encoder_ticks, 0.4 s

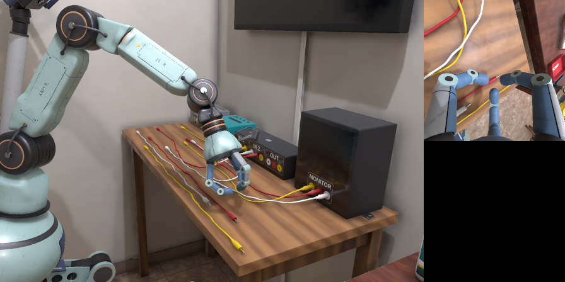R joints 36 13 100 -26 34 126, 437 -402 61, 13 -54 -83, -78 -57 25, 22, tips 0 -19 133, 16 10 132, -16 9 132. Torso joints 24. Base. Camera 45 -1046 436, 42 85 -31, 90 -44 1
2458,2191,3181,1749,2431,3480,22,0,-19,133,16,10,132,-16,9,132,24,0,0,2048

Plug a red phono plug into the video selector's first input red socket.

2428,2219,3194,1661,2495,3673,23,0,-19,132,16,10,132,-16,9,132,24,0,0,2048
